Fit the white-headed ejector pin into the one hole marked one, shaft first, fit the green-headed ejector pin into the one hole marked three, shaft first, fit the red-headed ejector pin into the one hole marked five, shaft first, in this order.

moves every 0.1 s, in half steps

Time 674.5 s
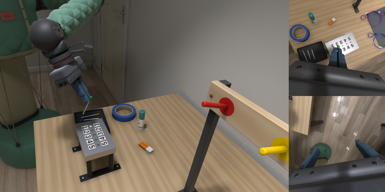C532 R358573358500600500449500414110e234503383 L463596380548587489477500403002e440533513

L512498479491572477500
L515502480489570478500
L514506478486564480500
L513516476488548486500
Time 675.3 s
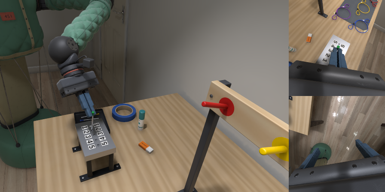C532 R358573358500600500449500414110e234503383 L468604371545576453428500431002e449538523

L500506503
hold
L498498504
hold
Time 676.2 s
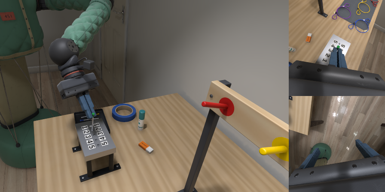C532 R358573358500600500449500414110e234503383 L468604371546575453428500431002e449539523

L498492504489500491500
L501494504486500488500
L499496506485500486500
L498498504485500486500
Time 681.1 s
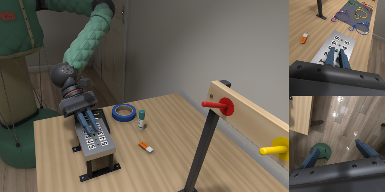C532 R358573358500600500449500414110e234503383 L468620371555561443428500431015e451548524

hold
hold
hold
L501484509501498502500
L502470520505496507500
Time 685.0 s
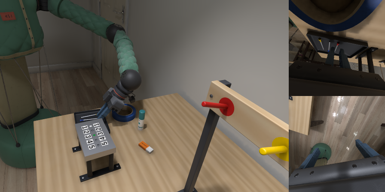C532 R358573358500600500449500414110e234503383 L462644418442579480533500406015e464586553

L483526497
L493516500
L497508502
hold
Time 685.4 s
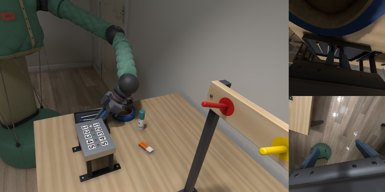C532 R358573358500600500449500414110e234503383 L460647418442579480533500406015e463589553

L498498504500500500485
L498496501
hold
hold
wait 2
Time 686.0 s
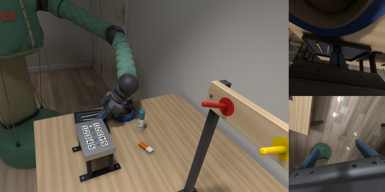C532 R358573358500600500449500414110e234503383 L460647418442579480533500406002e463589552

L500480503
L498460501499502498500
L499432496502508486500
L500416490507518475500
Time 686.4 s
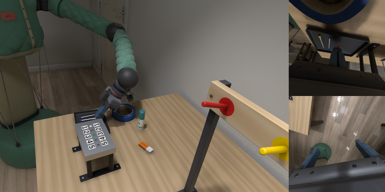C532 R358573358500600500449500414110e234503383 L460638417445582482530499405002e464584552

L502404479509530461500
L503408473508536453500e476394414
R497496502 L506416467506538447500
L509422461504540443500
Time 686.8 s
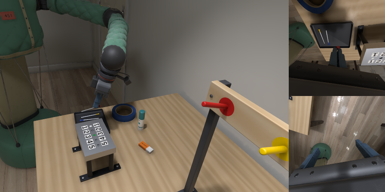C532 R358573358500600500449500414110e234502383 L461621411474596498504499400002e461563540

L510432456500542441500
L512436452494544440500
L513440446489546439500
R501496504 L514446444484544440500
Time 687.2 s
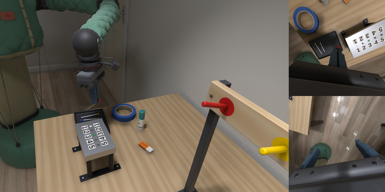C532 R358573358500600500449500414110e234502383 L464609400515599495473499404002e456545531

L515450435478544442500
L516456430475544444500
L519460423470544448500
L519464413467544450500
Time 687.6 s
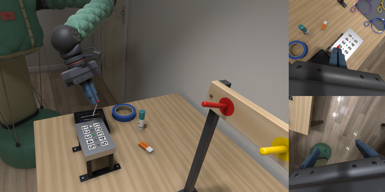C532 R358573358500600500449500414110e235502383 L468600384546583469444500417002e452535527

R497496502 L521474412467538457500
L519486410468534466500
L518500416477524477500
L513514429486512488500
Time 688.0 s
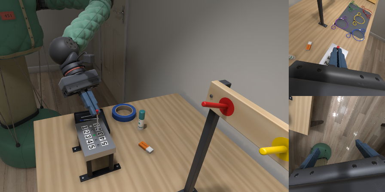C532 R358573358500600500449500414110e234502383 L472599366553565446428500430002e449537523

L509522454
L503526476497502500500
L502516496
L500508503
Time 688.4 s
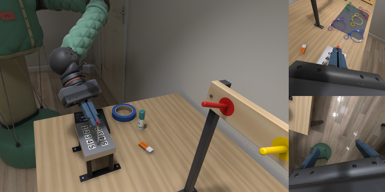C532 R358573358500600500449500414110e234502383 L473603361553564444427500431002e445542517

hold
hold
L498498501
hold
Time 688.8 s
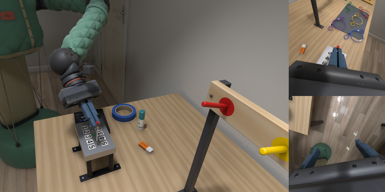C532 R358573358500600500449500414110e234502383 L473604361553564444427500431002e445543517

hold
hold
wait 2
L498494504498500497500
L500494503494500495500
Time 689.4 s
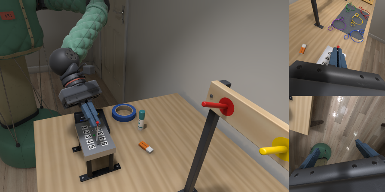C532 R358573358500600500449500414110e234502383 L473604361553563444427500431002e445542517

L500494503491500491500
L500498503489500491500
L498500504490500493500
L500504503494500495500
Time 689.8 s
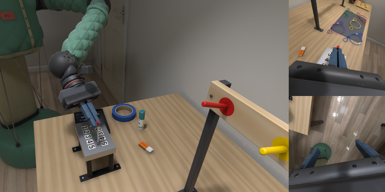C532 R358573358500600500449500414110e234502383 L473604361557556440427500431002e446543518

L498502501
L498502501499500498500
hold
hold
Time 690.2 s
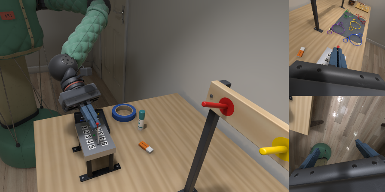C532 R358573358500600500449500414110e234502383 L473605360557555439427500431002e446544518

hold
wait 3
L498500504
L498502504501500502500
L498504504
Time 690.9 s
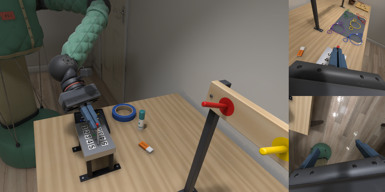C532 R358573358500600500449500414110e234502383 L473606361557555440427500431002e446544518

L500504503
L500506503
L500506503
L498506504
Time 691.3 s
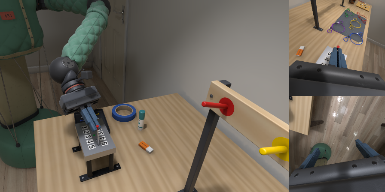C532 R358573358500600500449500414110e234502383 L473608360557556440427500431002e446545518

L498508504
L500508503
L500508503
L500508503
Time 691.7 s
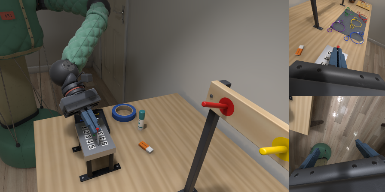C532 R358573358500600500449500414110e234502383 L473610360557556440427500431002e446547517

L499508506
L499508506
L500510503
L500512503
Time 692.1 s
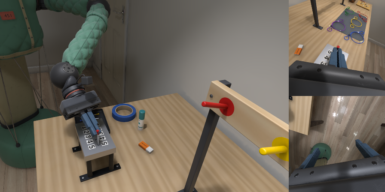C532 R358573358500600500449500414110e234502383 L473612360557555439427500431002e446548517

L500510503
L500508503
L500508503
R498496504 L500508503
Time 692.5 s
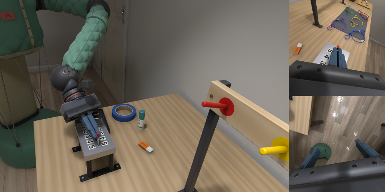C532 R358573358500600500449500414110e234502383 L473615360557556440427500431002e446549517

L500508503
L500508503
L500508503
L500508503
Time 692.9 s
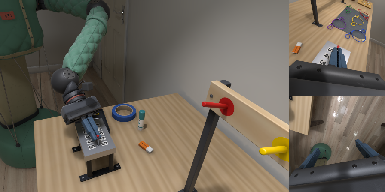C532 R358573358500600500449500414110e234502383 L473617360557556440427500431002e445551517

L500510503
L500510503
L500506503
hold
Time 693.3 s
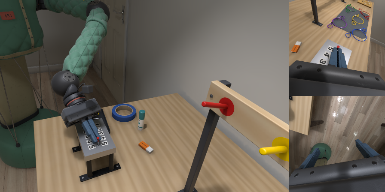C532 R358573358500600500449500414110e234502383 L473619360557556440427500431002e445552516

hold
L498498504500500500513
hold
hold
hold
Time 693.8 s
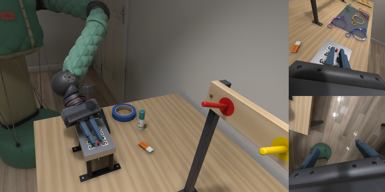C532 R358573358500600500449500414110e234502383 L473620360557556440427500431015e445552516

hold
hold
L501486504
L497472507
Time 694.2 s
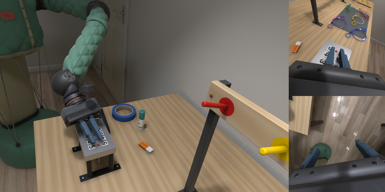C532 R358573358500600500449500414110e234502383 L473619361557556440427500431015e445552517

L491450511499498498500
L484432519
L477420526
L473422531
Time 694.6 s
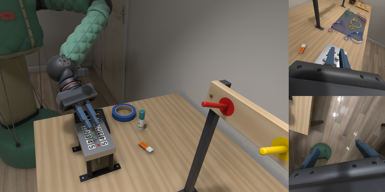C532 R358573358500600500449500414110e234502383 L470605364558555440428500431015e448544520

L474432529
L477446526
L484466519
L494482512
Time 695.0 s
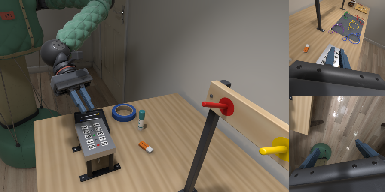C532 R358573358500600500449500414110e234502383 L466596369558555440428500431015e450536525

L496492505
L497494502
hold
hold
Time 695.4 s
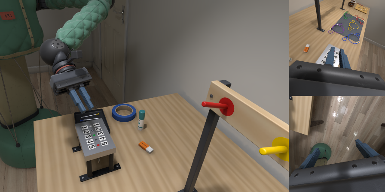C532 R358573358500600500449500414110e234502383 L465596369558555440428500431015e450535525

hold
hold
hold
hold
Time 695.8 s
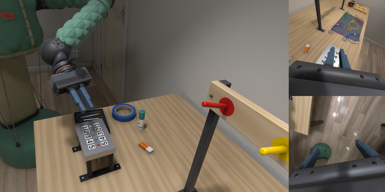C532 R358573358500600500449500414110e234502383 L465596369558555440428500431015e450535525

hold
hold
hold
hold
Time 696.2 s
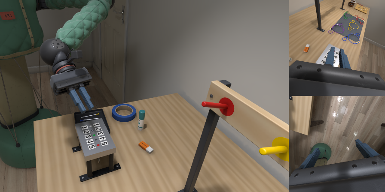C532 R358573358500600500449500414110e234502383 L465596369558555440428500431015e450535525

done
